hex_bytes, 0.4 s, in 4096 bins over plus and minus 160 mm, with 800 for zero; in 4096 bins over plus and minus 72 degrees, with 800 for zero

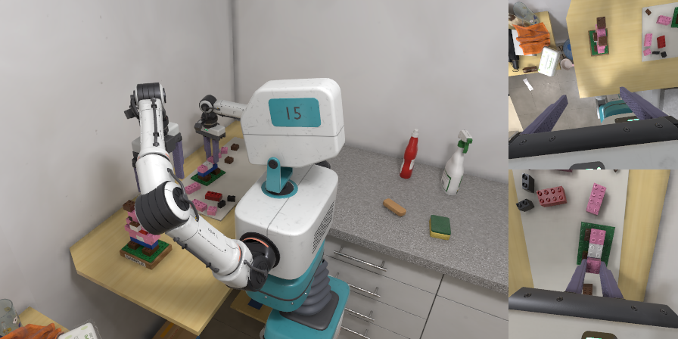R -188 924 1505, 0 100 0, -81 0 58, 30. L -244 625 873, 0 100 0, 46 0 89, 128. Base. Camera 1004, 0 55 84, 100 0 0

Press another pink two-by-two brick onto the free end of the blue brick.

83A7FB81E800800800FFF800800800800800800000800800800
